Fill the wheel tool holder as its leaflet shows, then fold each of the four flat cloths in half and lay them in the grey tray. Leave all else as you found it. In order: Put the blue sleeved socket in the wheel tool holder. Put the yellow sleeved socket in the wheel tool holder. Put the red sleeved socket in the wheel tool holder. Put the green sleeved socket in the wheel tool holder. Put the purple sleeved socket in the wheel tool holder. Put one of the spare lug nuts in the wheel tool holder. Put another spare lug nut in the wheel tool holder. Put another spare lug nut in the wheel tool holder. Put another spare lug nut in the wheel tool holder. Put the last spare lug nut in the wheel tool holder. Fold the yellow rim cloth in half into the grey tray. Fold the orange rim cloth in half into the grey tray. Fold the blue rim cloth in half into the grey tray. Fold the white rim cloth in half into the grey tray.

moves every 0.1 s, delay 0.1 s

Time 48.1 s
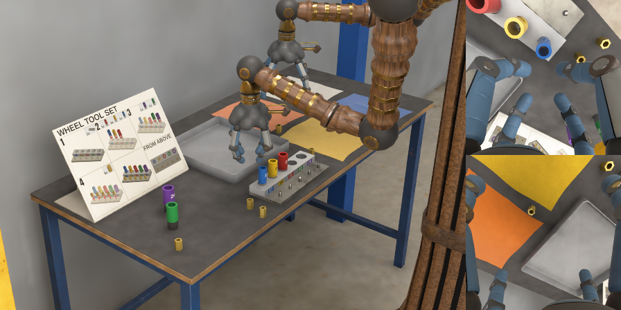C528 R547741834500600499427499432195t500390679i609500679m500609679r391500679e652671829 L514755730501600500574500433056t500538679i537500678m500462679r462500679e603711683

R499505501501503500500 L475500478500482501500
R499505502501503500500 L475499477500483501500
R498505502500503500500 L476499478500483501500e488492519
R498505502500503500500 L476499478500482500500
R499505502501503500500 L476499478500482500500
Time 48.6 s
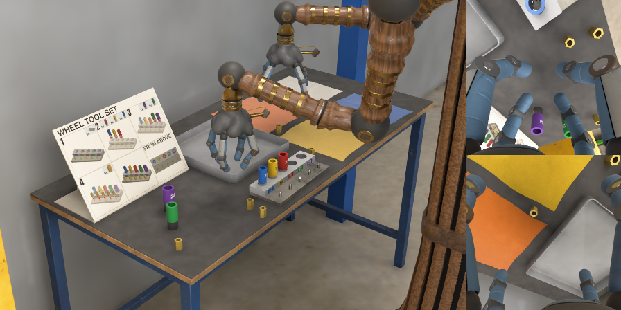C528 R547745836500600499423500436195t500390679i609500679m500609679r391500679e651673827 L500755718500600500592500462056t500538679i537500678m500462679r462500679e598709691

R499505503501503500500 L475500478499482501500
R499506502500503500500 L475500478499483501500
R499505502500503500500 L475499478500483501500
R499505502500503500500 L476499478500482501500
R499506502500502500500 L476499478500482501500e478488516
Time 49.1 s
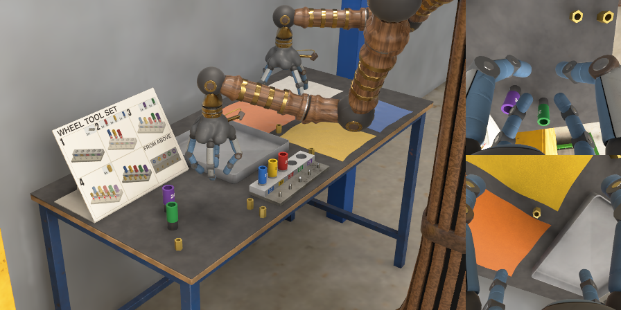C528 R546749838500600500419500441195t500390679i609500679m500609679r391500679e649674826 L486755707501600500600499495056t500538679i537500678m500462679r462500679e588704699

R499506502500502500500 L475500478500482501500
R499505502501503500500 L475500478500482501500
R499505502501503500500 L475499478500483501500
R499505501500503501500 L476499478499483501500
R499505501500503501500 L476499478500482501500
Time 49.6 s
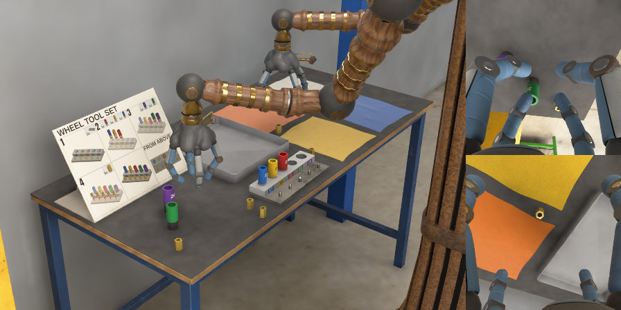C528 R545752840501600500416500445195t500390679i609500679m500609679r391500679e648674825 L472755695501600500596499529056t500538679i537500678m500462679r462500679e575698705

R499505503500503500500 L476500478500482501500
R499505503500503500500 L476503479500483500500
R499505502501503500500 L478507480500483500500e473487504
R499505502501502500500 L486513486500485501500e483491503
R499504501500502500500 L494517494499487501500
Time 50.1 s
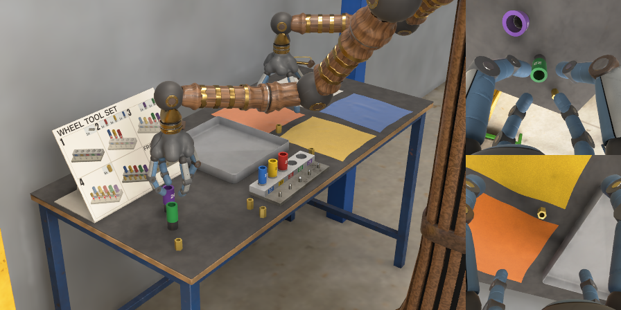C528 R544756842500600500413500450195t500390679i609500679m500609679r391500679e647675824 L459757683501600500580499560056t500538679i537500678m500462679r462500679e559692708

R500502501 L500515498499491501500
R501501500500501500500 L502510500500494501500
L502505499
L500501499500499501500
L500500499
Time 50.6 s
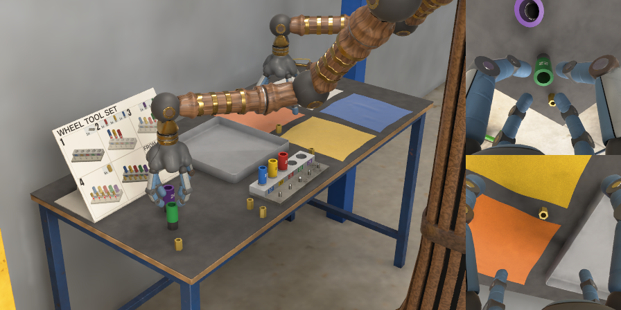C528 R543757842500600500412500452195t500390679i609500679m500609679r391500679e646676824 L457764682500600500570500572056t500538679i537500678m500462679r462500679e558691708

hold
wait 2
R501498499 L501499500
R502498498
L501499500
hold
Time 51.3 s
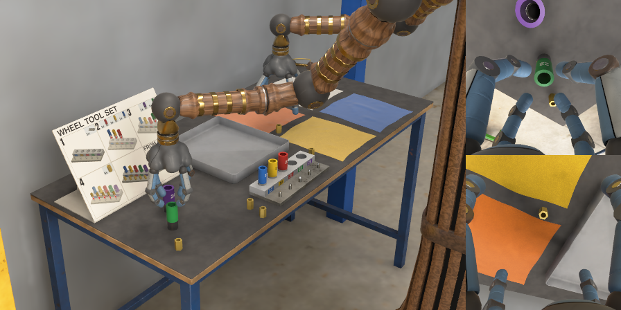C528 R544757842500600500412500452195t500390679i609500679m500609679r391500679e646676824 L457764682500600500570500572056t500538679i537500678m500462679r462500679e558691708

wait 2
Ri503500499r497500499
Ri512500495r488500495
Ri521500490r479500490
Ri524500487r476500487
Ri520500487r480500487
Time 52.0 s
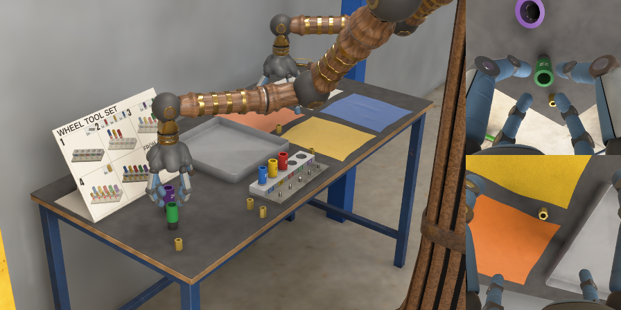C528 R544757842500600500412500452195t500390679i625500672m500609679r375500672e646676824 L457764682500600500570500572056t500538679i537500678m500462679r462500679e558691708

Ri516500489r484500489
Ri511500491r489500491
hold
hold
L501503499
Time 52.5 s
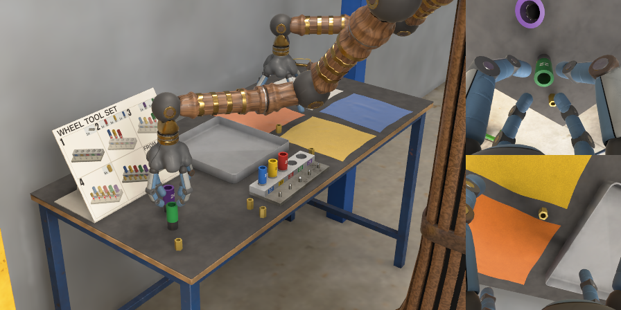C528 R544757842500600500412500452195t500390679i645500658m500609679r355500658e646676824 L457764682500600500570500572056t500538679i537500678m500462679r462500679e558691708

L501506499
L501510498
L500513498
L500514499
L501513499
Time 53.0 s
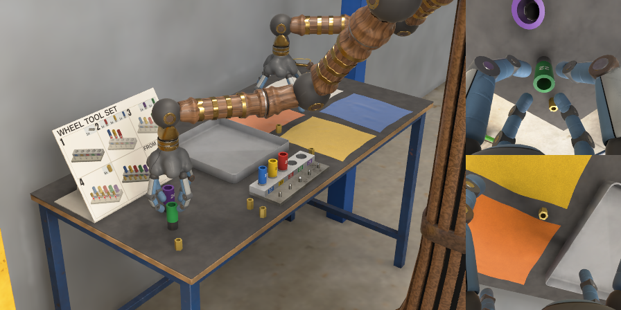C528 R544757842500600500412500452195t500390679i646500657m500609679r354500657e646676824 L457769682500600500570500572056t500538679i537500678m500462679r462500679e558692707

L501510499
L501507499
hold
hold
hold
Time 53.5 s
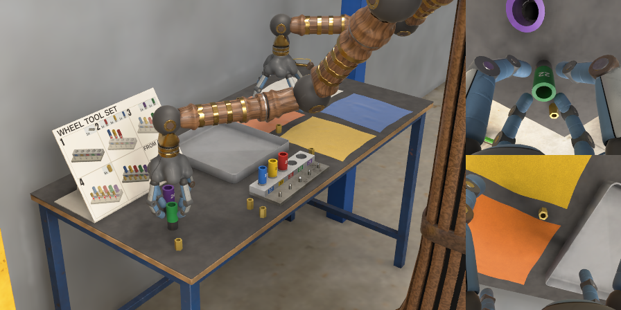C528 R544757842500600500412500452195t500390679i646500657m500609679r354500657e646676824 L457773682500600500570500572056t500538679i537500678m500462679r462500679e559693705

L500500499t500495500i496500500m500505500r504500500
hold
Lt500495500m500505500r504500500
L501499499t500495500i496500500m500506500r504500500
Lt500495500i496500500m500505500r504500500
Lt500495500i496500500m500506500r504500500
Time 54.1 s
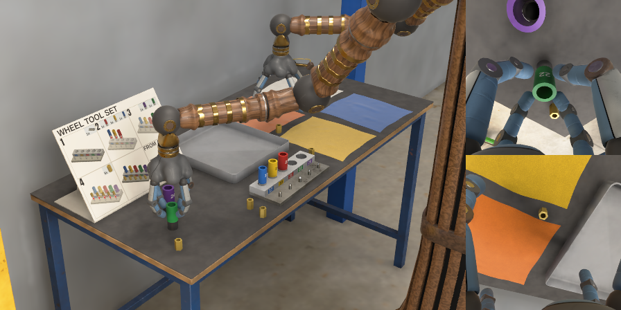C528 R544757842500600500412500452195t500390679i646500657m500609679r354500657e646676824 L457773682500600500570500572044t500531679i533500678m500468679r467500679e559693705

Lt500495500i496500500m500506500r505500500
Lt500495500i496500500m500506499r505500500
Lt500495500i496500500m500506499r505500500
Lt500501500i496500500m500506500r505500500
Li496500500m500501500r505500500
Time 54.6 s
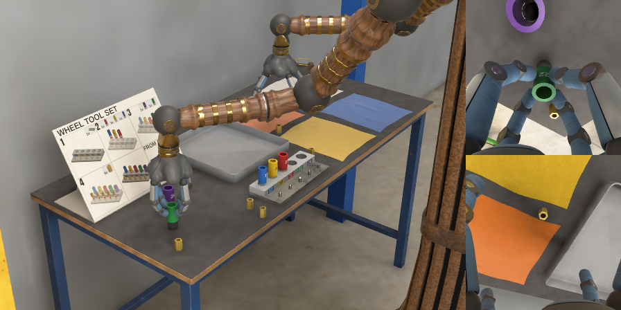C528 R544757842500600500412500452195t500390679i646500657m500609679r354500657e646676824 L457773682500600500570500572030t500525680i527500679m500475679r473500679e559693705

Lt500501499i496500500m500500499r500500499
Li498500500r499499499
Lt500492497i491500496m500513495r511499495
Lt500487494i484500491m500521490r520500491
Lt500486494i483500490m500521490r521500490
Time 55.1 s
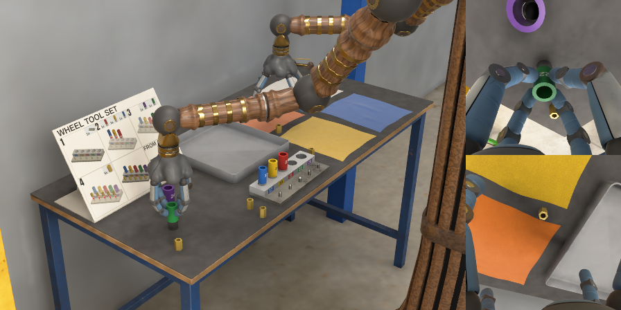C528 R544757842500600500412500452195t500390679i646500657m500609679r354500657e646676824 L457773682500600500570500572029t500525679i524500679m500477679r475500679e559693705

hold
Lt500487493
hold
hold
L501495499
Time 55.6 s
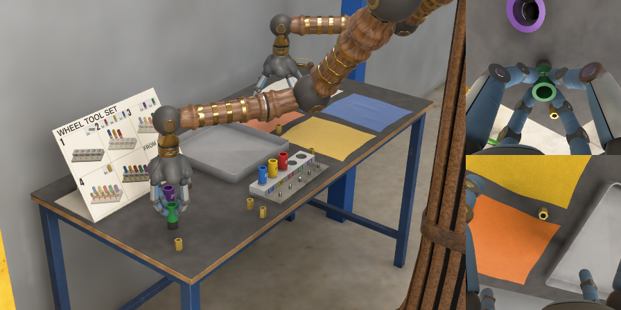C528 R544757842500600500412500452195t500390679i646500657m500609679r354500657e646676824 L457773682500600500570500572027t500524679i523500678m501478679r476500679e559693705

L501490499
L501484500
L500480500
L501474500500501499500t500486492i481499489m499523487r522501488
L502470500500503499500t500484492i479499488m499525486r524501487e495492509
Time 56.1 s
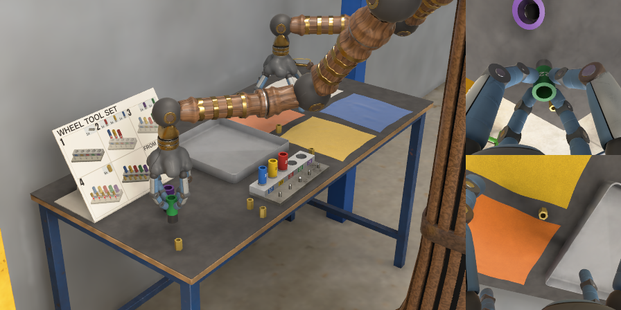C528 R544757842500600500412500452195t500390679i646500657m500609679r354500657e646676824 L457766682500600500570500572027t500524678i523500678m501478679r476500679e559692707

L506472504500509500500t500482490i477499486m499528483r527501484e501495507
L512476509500515500500
L517484514500517499500
L521492518500517499500
L522497520500517500500
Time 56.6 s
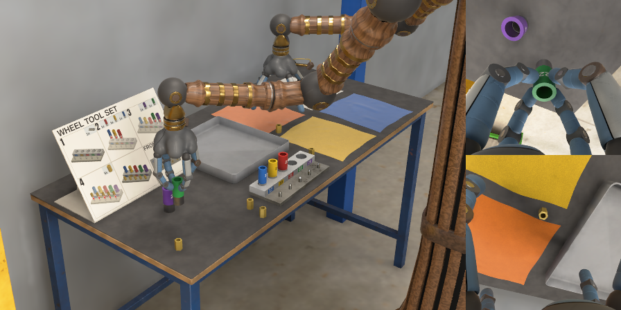C528 R544757842500600500412500452195t500390679i646500657m500609679r354500657e646676824 L463754688500600500584500554026t500524678i523500678m500478679r476501679e563692709

L522499519500517500500
L522499519501518499500
L522499519501518499500e517507497
L522499519500517499500e517506497
L522500519500517499500e517507494
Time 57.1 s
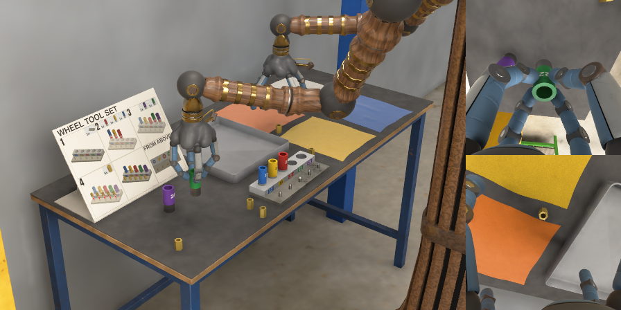C528 R544757842500600500412500452195t500390679i646500657m500609679r354500657e646676824 L475754699500600500597500522026t500524678i523500678m500478679r476501679e577698706

L522499520500517499500e516507493
L522499519500517499500e515506493
L522499519501517499500e514506492
L522499518501517499500i478500487e513506492
L522499519500517500500e513506492
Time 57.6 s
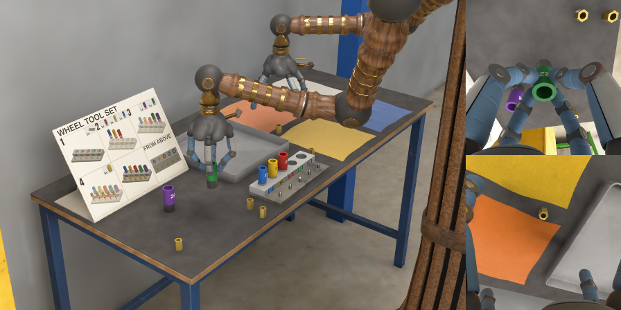C528 R544757842500600500412500452195t500390679i646500657m500609679r354500657e646676824 L486754711500600500599500489026t500524678i523500678m500478679r476501679e587703701

L522499519500517500500e512505492
L522499519501517499500
L522499518501517499500
L521499519500518499500
L521499519500518499500
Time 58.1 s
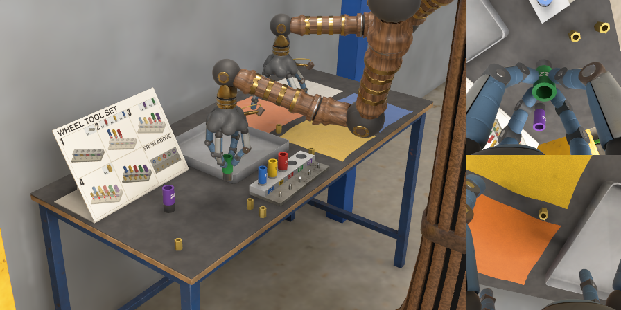C528 R544757842500600500412500452195t500390679i646500657m500609679r354500657e646676824 L497754721500600500592500460026t500524678i523500678m500478679r476501679e596707694

L522499519500517499500
L521499519501517500500
L520499521501517500500e506500498
L519499521500517499500e504499502
L519499522500517499500e503499503
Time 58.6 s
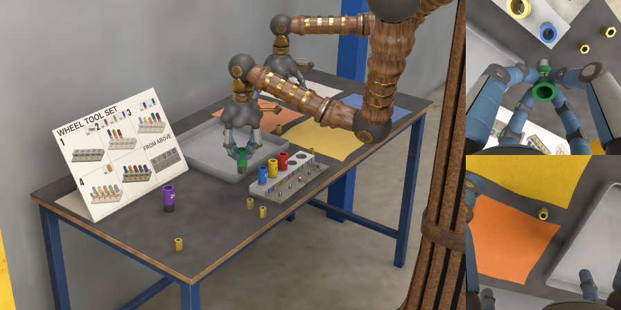C528 R544757842500600500412500452195t500390679i646500657m500609679r354500657e646676824 L510754734500600499571499430026t500524678i523500678m500478679r476501679e600710688

L519499521500517499500e503499502
L519499522501518499500e502498503
L518499522501518500500i479500488e502498504
L518498522501517500500
L518498522501517500500
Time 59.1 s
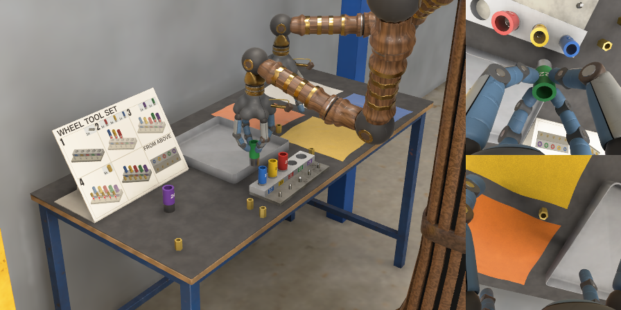C528 R544757842500600500412500452195t500390679i646500657m500609679r354500657e646676824 L520754747500600499543499410026t500524678i523500678m501478679r476501679e601710688

L518499522500517500500
L518499522500516500500
L518498522501513499500
L518498522501509499500e506494514
L519498522e508493515
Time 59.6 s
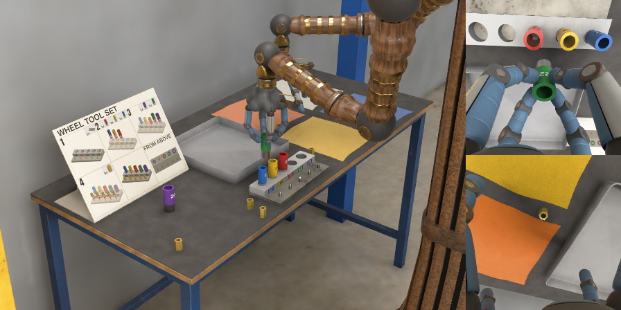C528 R544757842500600500412500452195t500390679i646500657m500609679r354500657e646676824 L529754760501600499516499401026t500524678i523500678m501478679r477501679e603709690

L520499520e508493512
L523499516e509495507
L526500509
L527501500
R500498498 L526502492
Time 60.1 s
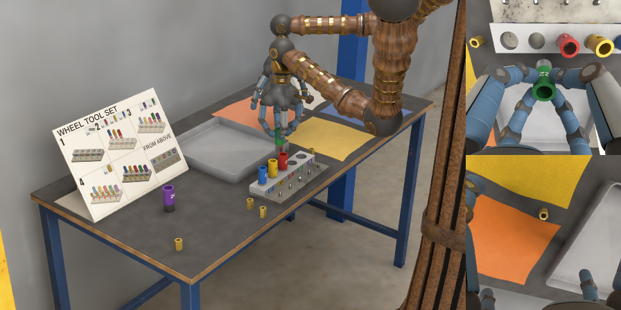C528 R544757842500600500412500452195t500390679i646500657m500609679r354500657e646676824 L542755770500600499514499401026t500524678i523500678m501478679r477501679e608707693

L523504489
L517506490
L509507494i479500489m499528482
L504507498
L501505499
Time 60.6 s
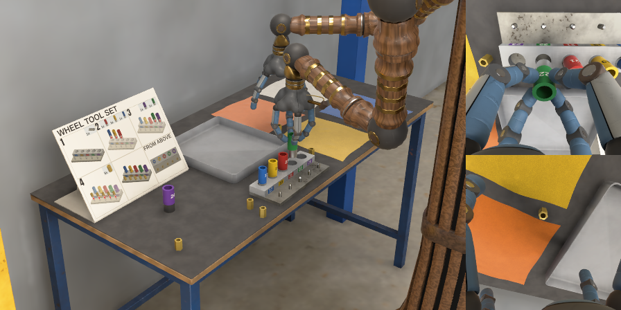C528 R544757842500600500412500452195t500390679i646500657m500609679r354500657e646676824 L551758766500600500515500401026t500524678i523501678m501479679r477501679e609711683

hold
L500498498
hold
hold
hold
L500499498
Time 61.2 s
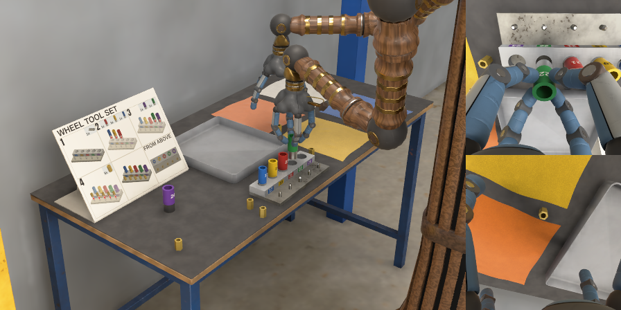C528 R544757842500600500412500452195t500390679i646500657m500609679r354500657e646676824 L551759766501600499514499401026t500524678i523501678m501479679r477501678e609711683

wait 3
L500499498
L500501498
L500503498
L501504499
L501505499
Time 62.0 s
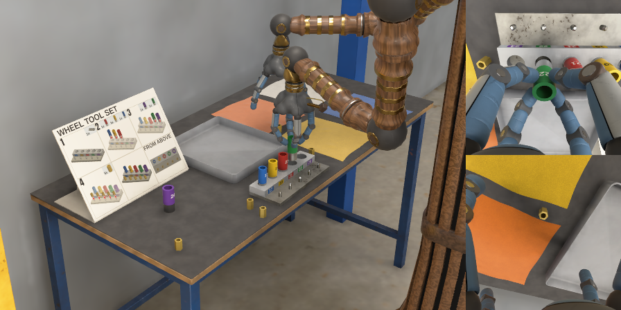C528 R544757842500600500412500452195t500390679i646500657m500609679r354500657e646676824 L551761766501600499515499401026t500524678i523501678m501479679r477501678e609711682

L501506499e503498504
L500506498
L500506498500500501500
L500506498
L501506499
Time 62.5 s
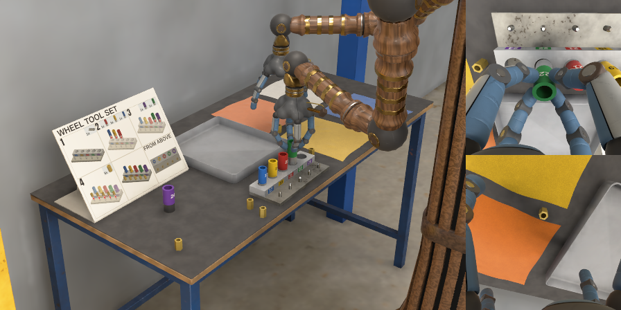C528 R544757842500600500412500452195t500390679i646500657m500609679r354500657e646676824 L551765766500600499514499401026t500524678i523501678m501479679r477501678e609711681

L500507498
L500506498
L500505499
L500504499
L501503498
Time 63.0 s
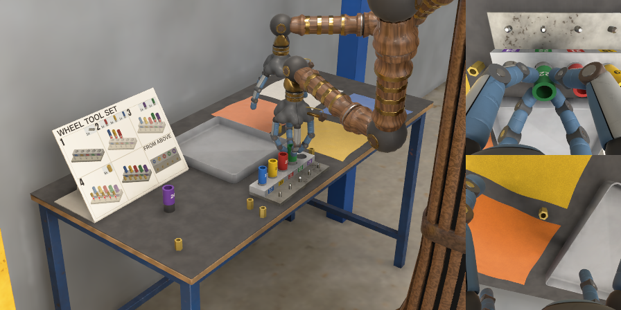C528 R544757842500600500412500452195t500390679i646500657m500609679r354500657e646676824 L551769766500600499514499401026t500524678i523501678m501479679r477501678e609712680

L501501498
hold
L500499499
Lt501482490i480499489r527501484
hold
L501499498t501486493i485499492m499522488r521501489
Lt500495498i495500498m500508497r507500497
L500499498t500501500i501500500m500499500r499500500
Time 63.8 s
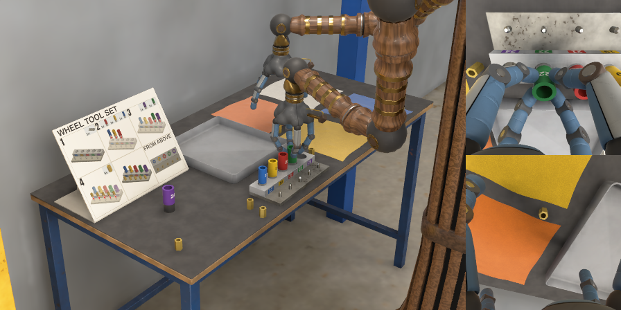C528 R544757842500600500412500452195t500390679i646500657m500609679r354500657e646676824 L551770766500600499514499401026t500524679i523501678m501479679r477501678e608712680

Lt500501500i501500500
Lt500501499i501500499m500498499r499500499
Lt500502499i502500499m500498499r498500499
Lt500505500i506500500m500493500r494500500
Lt500510500i511499500m499488500r490499500
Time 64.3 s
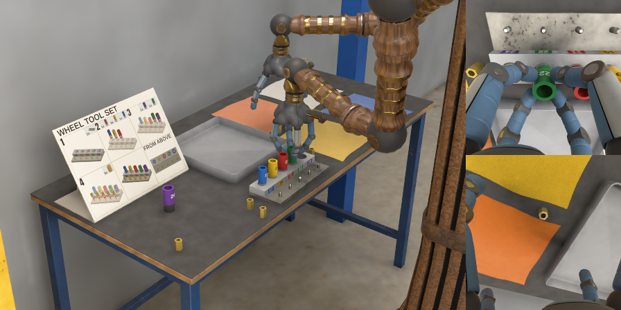C528 R544757842500600500412500452195t500390679i646500657m500609679r354500657e646676824 L551770766500600499514499401032t500528679i526501678m501476679r474501678e608712680

Lt500507500i509499500
Li505499500
hold
hold
L500494499t500503500i504500500m500497500r496500500
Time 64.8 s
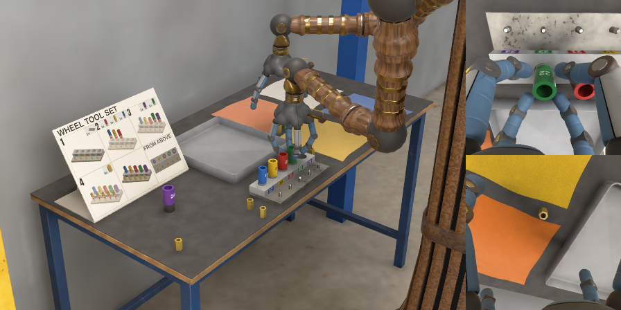C528 R544757842500600500412500452195t500390679i646500657m500609679r354500657e646676824 L551770766500600499514499401052t500536679i535500678m500464679r464500678e608712680

L501487498
L501480498
L498475498
L491473493e502495514
L482475487
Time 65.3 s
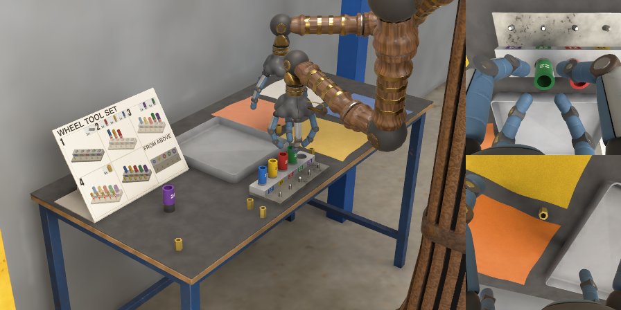C528 R544757842500600500412500452195t500390679i646500657m500609679r354500657e646676824 L551762766500600499514499401058t500539679i539500678m500461679r461500678e609712681

L473485482500502500500
L467495479500503500500
L465500478500503500500
L466500478500503500500e489499506
L466500478500504500500
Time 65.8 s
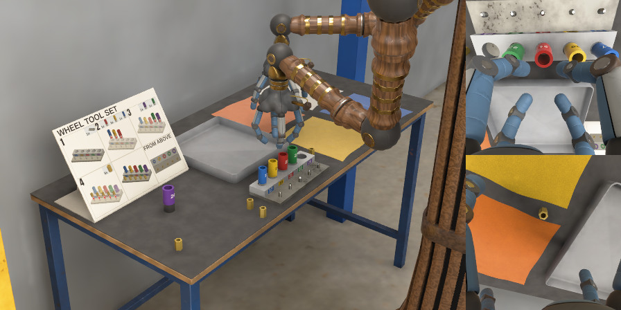C528 R544757842500600500412500452195t500390679i646500657m500609679r354500657e646676824 L536755757500600500511500401058t500539679i539500678m500461679r461500678e604712683

L466499478500504500500
L466499477500504501500
L466500478500504501500
L466500478500504500500e487496511
L466499478500503500500e487495512
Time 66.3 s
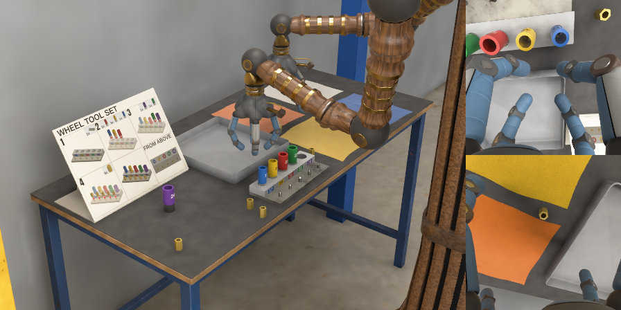C528 R544757842500600500412500452195t500390679i646500657m500609679r354500657e646676824 L517755746501600499503499400058t500539679i539500678m500461679r461500678e597711684

L466499478500503501500e485495510
L466499479500504501500e483495510
L466500478500504501500e482494511
L466500477500504501500
L466499478500504501500
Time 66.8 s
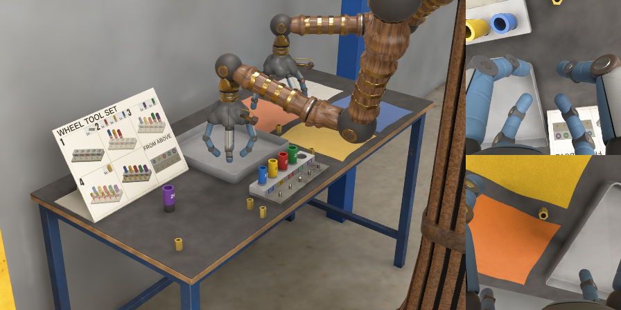C528 R544757842500600500412500452195t500390679i646500657m500609679r354500657e646676824 L497755734501600499496499400058t500539679i539500678m500461679r461500678e588709689

L466499478500504501500
L466499478500503501500
L466499479501503501500e476491511
L466500478501504501500e475490511
L466499478500504501500
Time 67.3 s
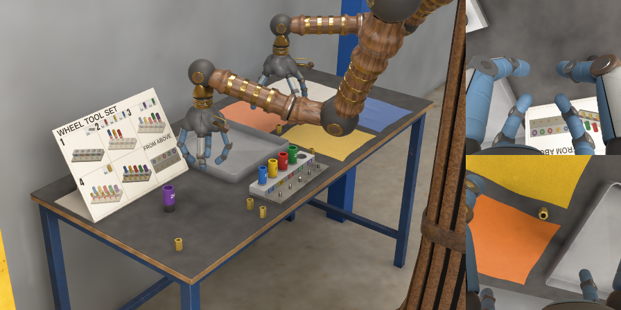C528 R544757842500600500412500452195t500390679i646500657m500609679r354500657e646676824 L478755722501600500488500401058t500539679i539500678m500461679r461500678e576705694

L466499478500504501500
L466499479500504501500
L466501479500504501500
L468503479500503501500
L478511485500503501500e481491501
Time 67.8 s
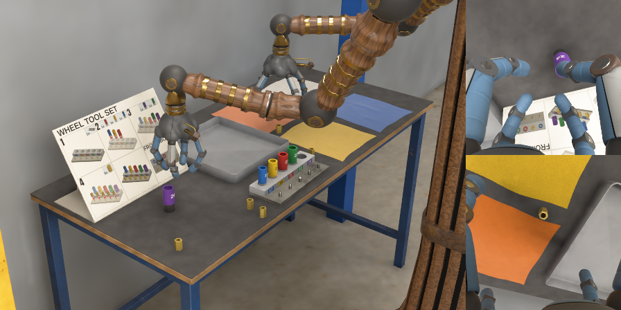C528 R544757842500600500412500452195t500390679i646500657m500609679r354500657e646676824 L459755711501600500480500402058t500539679i539500678m500461679r461500678e561700696

L489518492500503501500
L496517497
L500513498500501501500
L502507499
hold
